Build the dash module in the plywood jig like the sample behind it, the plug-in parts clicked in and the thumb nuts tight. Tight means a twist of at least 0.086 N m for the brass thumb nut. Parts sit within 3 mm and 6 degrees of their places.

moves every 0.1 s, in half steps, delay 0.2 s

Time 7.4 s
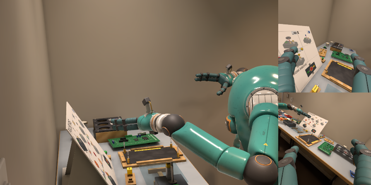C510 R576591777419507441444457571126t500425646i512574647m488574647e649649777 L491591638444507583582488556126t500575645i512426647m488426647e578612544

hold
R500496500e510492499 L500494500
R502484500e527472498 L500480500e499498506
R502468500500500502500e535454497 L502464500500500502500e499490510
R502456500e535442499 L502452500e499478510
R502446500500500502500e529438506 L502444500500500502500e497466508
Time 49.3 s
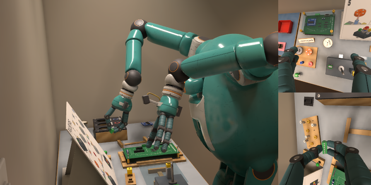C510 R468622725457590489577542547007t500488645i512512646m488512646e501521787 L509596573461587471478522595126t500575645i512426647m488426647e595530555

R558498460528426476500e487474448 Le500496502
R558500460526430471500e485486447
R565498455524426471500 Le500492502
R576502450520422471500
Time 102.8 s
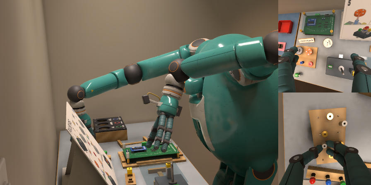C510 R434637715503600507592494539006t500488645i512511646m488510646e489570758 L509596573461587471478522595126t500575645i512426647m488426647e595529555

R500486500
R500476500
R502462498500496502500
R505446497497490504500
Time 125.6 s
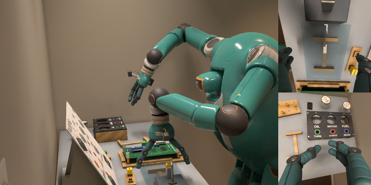C510 R486603776449585512489480597018t500482645i512517647m488517647e558532827 L515631627500600501401500485126t500586639i512416640m488416640e565582573

hold
hold
L499504506
L496510514
L494518525
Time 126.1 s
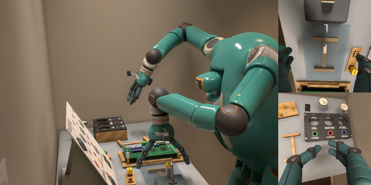C510 R486603777449585512489480597018t500482645i512517647m488517647e558531827 L515631627500600501401500485126t500586639i512416640m488416640e565583573

L493524533500500502500
L496530530
L498532516
L499532506
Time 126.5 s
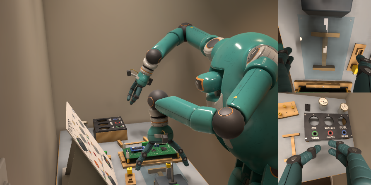C510 R486603777449585512489480597018t500482645i512517647m488517647e558531827 L514635633499600501401499485126t500586639i512416640m488416640e562586577

L500528502
L500520500
L500512500
hold
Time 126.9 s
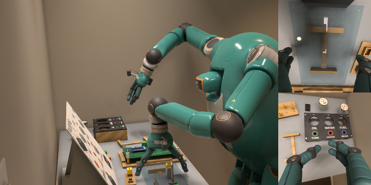C510 R486603777449585512489480597018t500482645i512517647m488517647e558531827 L514641634499600501401499485126t500586639i512416640m488416640e563589578

L500502500
hold
hold
Lt500494504i500504503m500504503
Lt500486506i500511506m500511506
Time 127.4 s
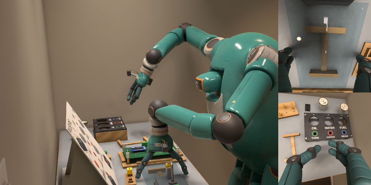C510 R486603777449585512489480597018t500482645i512517647m488517647e558531827 L514643634499600501401499485126t500586639i512416640m488416640e563589578

Li500512506m500512506
Lt500493502i500501500m500501500
Lt500501500i500501500m500500499
Lt500496502i500504501m500503501
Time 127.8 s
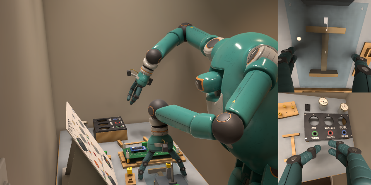C510 R486603777449585512489480597018t500482645i512517647m488517647e558531827 L514643634499600501401499485126t500577644i512422644m488422643e563589578

Lt500492504i500509504m500509504
hold
Lt500489504i500509504m500509504
Li500509504
R500500500 Lt500488504
L500500500t500489504i500510504m500509504
L500498502
L499494504
L499490506
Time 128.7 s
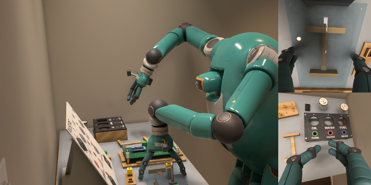C510 R486603777449585512489480597018t500482645i512517647m488517647e558531827 L514642634499600501401499485126t500576645i512423645m488423645e563589578

L499482504
L499478504
L500474502
L500470502
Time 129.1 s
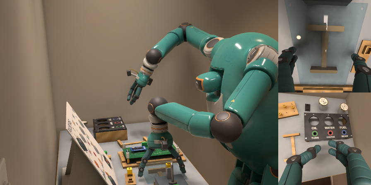C510 R486603777449585512489480597018t500482645i512517647m488517647e558531827 L513639635499600501401499485126t500576645i512423645m488423645e562588578

L500468500
L500470500e489476494
L500480500e489472492
L498486500e491476493
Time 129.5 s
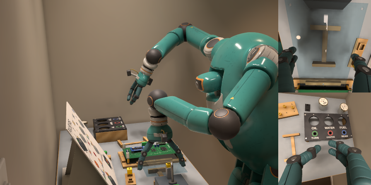C510 R486603777449585512489480597018t500482645i512517647m488517647e558531827 L514633635499600501401499485126t500576645i512423645m488423645e560585577

L500488500e494484497
L499484504500502500500
L497474524500516500500
L492466545500534500500e456474524
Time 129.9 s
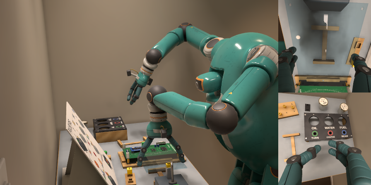C510 R486603777449585512489480597018t500482645i512517647m488517647e558531827 L513629636499600501401499487126t500576645i512423645m488423645e559581576

L487472561498546500500e445466533
L486486567500550500500e448478541
L489494565500552500500
L491498561500554500500
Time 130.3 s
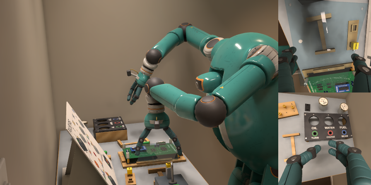C510 R486603777449585512489480597018t500482645i512517647m488517647e558531827 L511624647499600500401499516126t500576645i512423645m488423645e549576583

L490500557500554500500
L490500557500554500500
L490500555500552500500
L490500555500552500500
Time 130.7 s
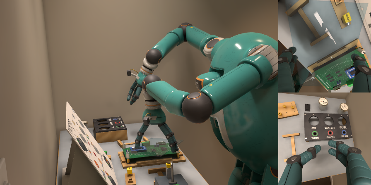C510 R486603777449585512489480597018t500482645i512517647m488517647e558531827 L509624662499600500418499558126t500576645i512423645m488423645e541575593

L490498557502552500500
L492498557502554500500
L489500561500554500500
L489502565500552500500
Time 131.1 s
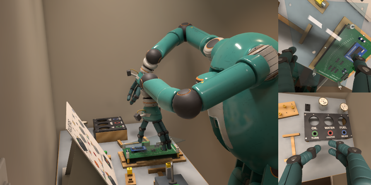C510 R486603777449585512489480597018t500482645i512517647m488517647e558531827 L507624672499600501443499582126t500576645i512423645m488423645e535573603

L488506569500550500500
L488512567500546502500
L491516547500534502500
L496518526500518500500
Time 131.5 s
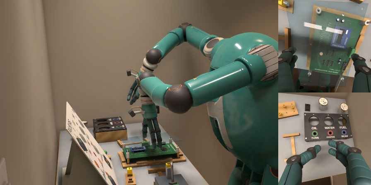C510 R486603777449585512489480597018t500482645i512517647m488517647e558531827 L505626688499600501480499598126t500576645i512423645m488423645e529572616

L499510510502508500500
Lt500488504i500509503m500508502
L500500498
hold
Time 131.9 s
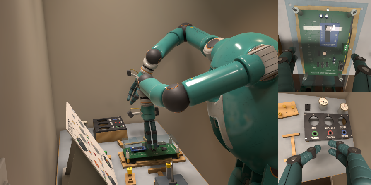C510 R486603777449585512489480597018t500482645i512517647m488517647e558531827 L504628690499600501486499599126t500576645i512423645m488424645e529573619

hold
L500502500500498498500
L500504500
L500508498500498498500
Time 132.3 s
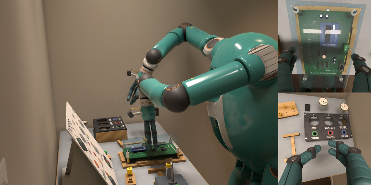C510 R486603777449585512489480597018t500482645i512517647m488517647e558531827 L504629690500600501485499599126t500576645i512423645m488424644e529573619

L502510498500498498500
L502510500
L500506500500500498500
L500506500
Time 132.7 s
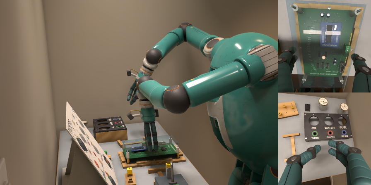C510 R486603777449585512489480597018t500482645i512517647m488517647e558531827 L505631690501600502484499599126t500576645i512423645m488424644e529574619

L500506500
hold
L500502500
hold
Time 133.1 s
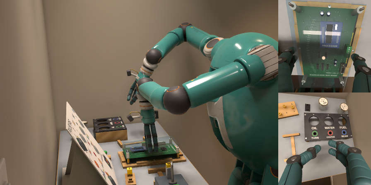C510 R486603777449585512489480597018t500482645i512517647m488517647e558531827 L505632690502600502484499599126t500576645i512423645m488424644e530575619

hold
hold
L500500500500498500500
hold
L500500500502498502500
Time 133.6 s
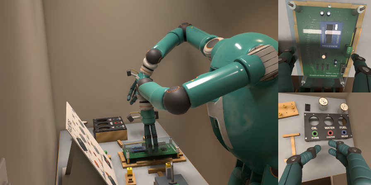C510 R486603777449585512489480597018t500482645i512517647m488517647e558531827 L505632690502600502483499599126t500576645i512423645m488424644e530575619

hold
hold
L500500498498500502500
L500500498498502502500
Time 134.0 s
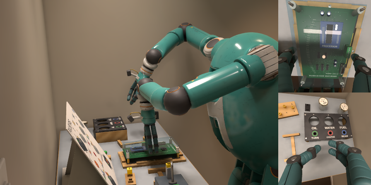C510 R486603777449585512489480597018t500482645i512517647m488517647e558531827 L505632690501600503483498599126t500576645i512423645m488424644e530575619

hold
L500498498
L500498500500498502500
hold
